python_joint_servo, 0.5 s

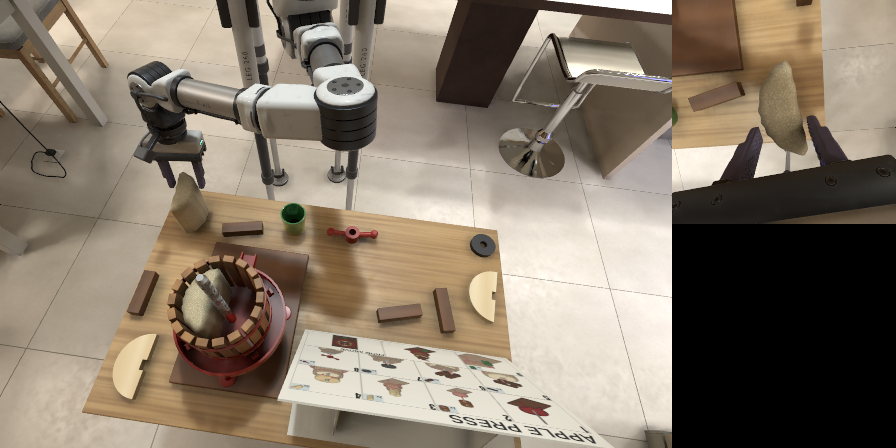R joints -12 103 91 134 93 85 -117, 485 -290 851, 22 -3 -97, -10 -99 1, 55. Torso joints 564. Base. Camera 995 -36 1504, -49 9 -86, 11 99 4
arm.servo_j([-0.211, 1.801, 1.592, 2.344, 1.627, 1.489, -2.041])
arm.gripper.move(0.055)
torso.move(0.564)
base.move(0.000, 0.000, 0.000)

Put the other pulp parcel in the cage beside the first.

arm.servo_j([-0.222, 1.824, 1.542, 2.340, 1.578, 1.507, -2.026])
arm.gripper.move(0.037)
